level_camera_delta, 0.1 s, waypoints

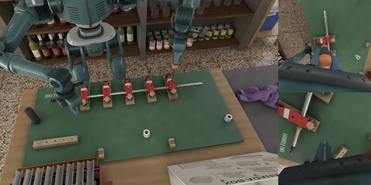R -282 744 484, -1 100 -1, 76 0 -65, 8. L 168 614 675, 1 100 0, -19 0 -98, 29. Base. Camera 1655, 0 79 62, 100 0 0

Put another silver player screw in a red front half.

R538500546501422499492 L501507502500420500471 B500500500
